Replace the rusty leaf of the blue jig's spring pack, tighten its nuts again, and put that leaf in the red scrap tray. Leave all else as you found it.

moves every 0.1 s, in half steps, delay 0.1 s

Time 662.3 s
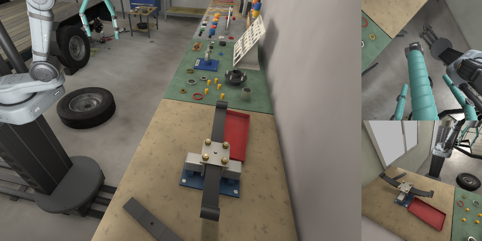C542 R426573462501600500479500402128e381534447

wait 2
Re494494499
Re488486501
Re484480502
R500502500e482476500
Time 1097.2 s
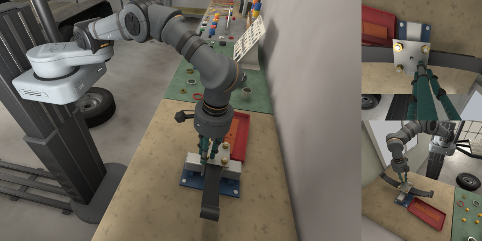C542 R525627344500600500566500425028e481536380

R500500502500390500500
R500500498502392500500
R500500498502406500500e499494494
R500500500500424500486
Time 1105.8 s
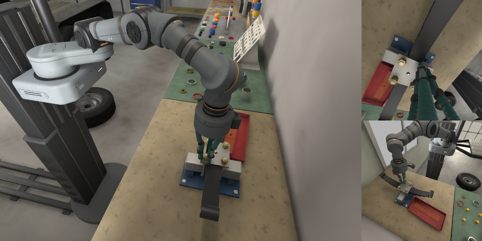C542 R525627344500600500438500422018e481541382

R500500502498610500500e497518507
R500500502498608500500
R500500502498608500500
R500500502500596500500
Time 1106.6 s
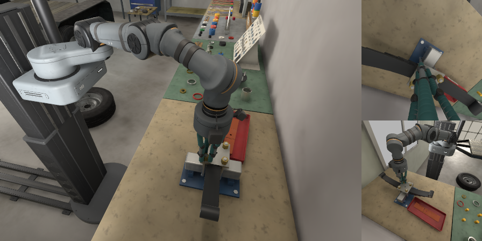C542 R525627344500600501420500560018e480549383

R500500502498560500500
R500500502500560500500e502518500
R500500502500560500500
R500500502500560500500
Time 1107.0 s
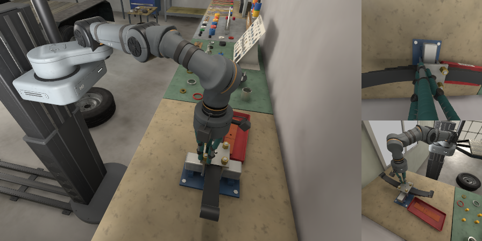C542 R525627344500600500450500587018e480551383

R500500502500560500500
R500500502500562500500
R500500502500562500500
R500500502500562500500
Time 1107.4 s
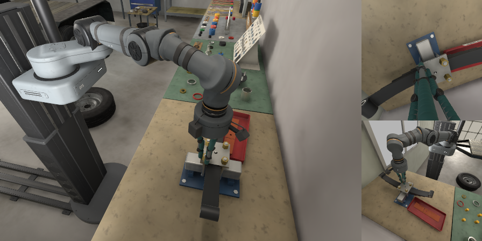C542 R525627344501600500493500600018e480553383

R500500502500560500500
R500500500500488500500
hold
hold
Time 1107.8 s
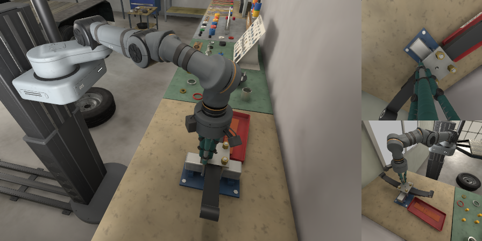C542 R525628344501600500517500599018e480554383

hold
hold
R500500500500498500512
hold
hold
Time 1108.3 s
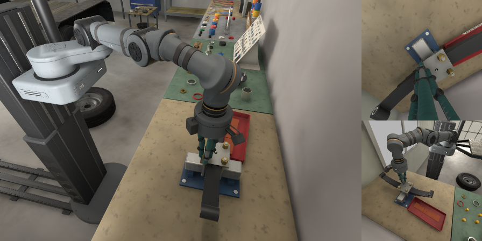C542 R525628344501600500511500599019e480554383

R500500500
hold
hold
R500496500500498500500
R500480500500494500500
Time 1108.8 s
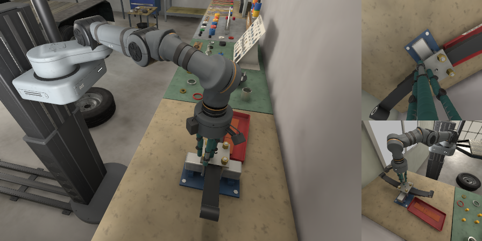C542 R525627344501600500510500599030e480554383

R500466500500482500500
R501458506500448500500
R504460516502416500500
R507472529502402500500e503468514
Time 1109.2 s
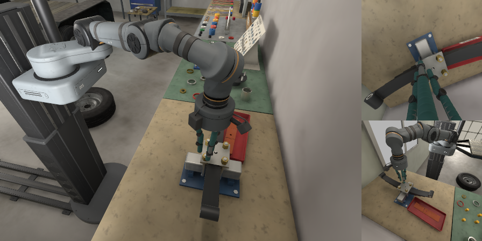C542 R525620345501600500482500598030e480548384

R509488539500400500500
R511496547500398500500
R508500545500398500500
R509510541500400500500
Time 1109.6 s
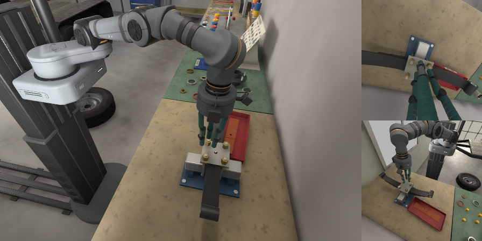C542 R527617354501600500419500558030e480542389

R508520535500404500500e503496524
R505532523502420502500e503512514
R502540510502444502500
R502536500500472500500
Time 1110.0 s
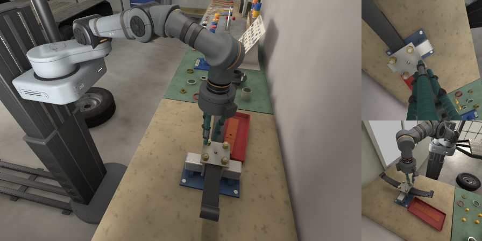C542 R529624360499600501400499493030e481542394

R500526498500492500479
R498512500
hold
hold
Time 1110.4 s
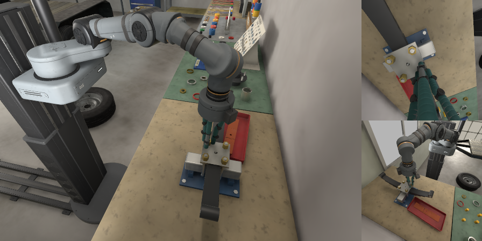C542 R529627360499600501401499489020e482544394

hold
hold
hold
hold
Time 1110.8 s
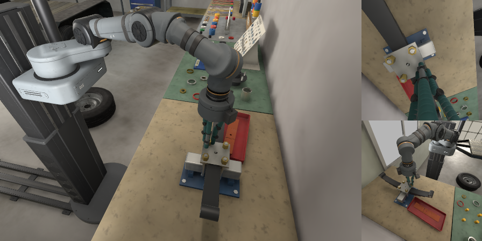C542 R529627360499600501401500489018e481544394

hold
hold
hold
hold
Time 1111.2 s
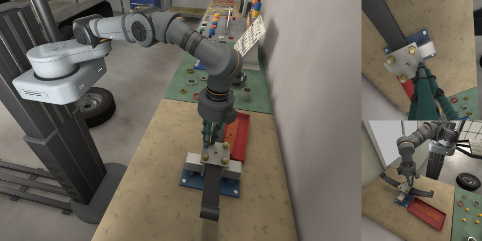C542 R529627360500600501401500490018e481544394

hold
hold
R498500500500526500500
R498500500500554500500
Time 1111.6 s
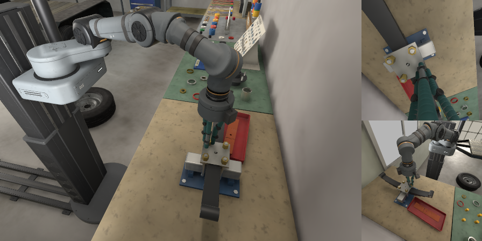C542 R529627360500600501400500492018e481544394

R498500500500564500500
R498500500500564500500
R498500500500564500500
R500500500500492500500
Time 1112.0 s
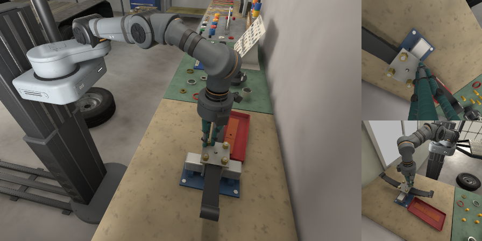C542 R529627360501600501407500538018e481545394

hold
hold
hold
hold
R500500500500498500512
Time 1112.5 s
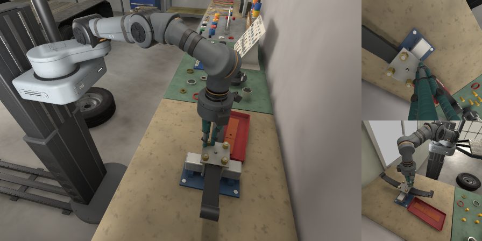C542 R529627360501600501405500530017e481545394

hold
hold
hold
R500496500
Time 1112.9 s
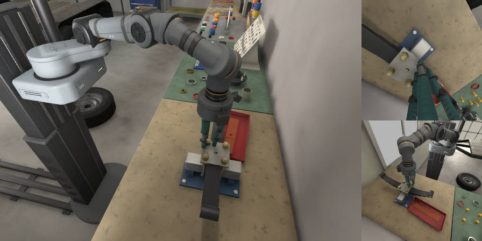C542 R529627360501600501404500529030e481545394

R500482500
R500464500500498500500
R498450498500490500500
R497442495500480500540
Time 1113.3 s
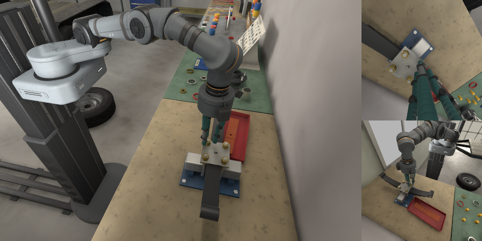C542 R529620360501600500403501526030e480540394

R495444489500472500500
R494448485500466502500
R494452485502464502500
R496454484502464500500
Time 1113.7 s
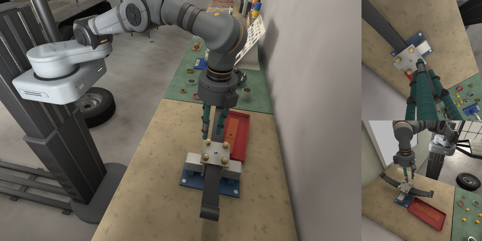C542 R528610358500600500400500505045e479534393

R494458485500472500500
R495466489500482500500
R499482494500490502500
hold
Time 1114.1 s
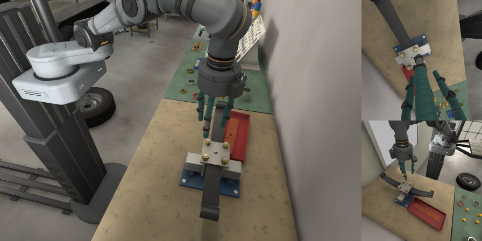C542 R526601355501600501401501486070e479528390

R500500500500500500500
hold
hold
hold
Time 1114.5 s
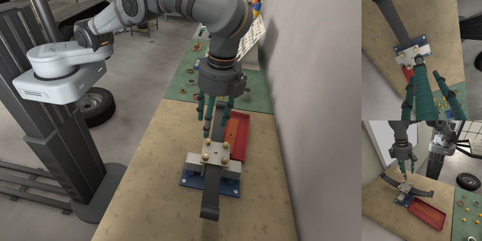C542 R526601355500600501401500485070e479527390

hold
hold
hold
hold
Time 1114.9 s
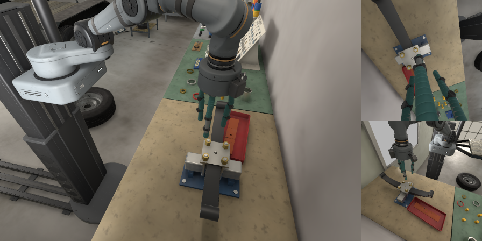C542 R526601355500600501401500486070e479527390

hold
hold
hold
hold
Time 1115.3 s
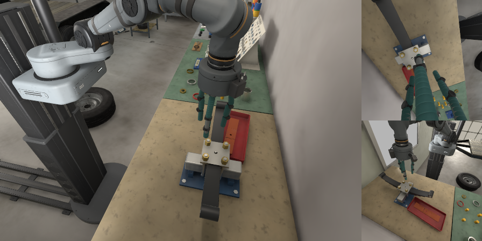C542 R527601355500600501401500486070e479527390

hold
hold
hold
hold
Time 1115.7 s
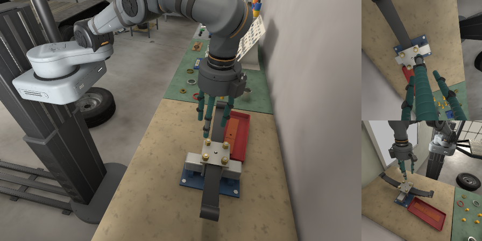C542 R526601355500600501401500486070e479527390

done
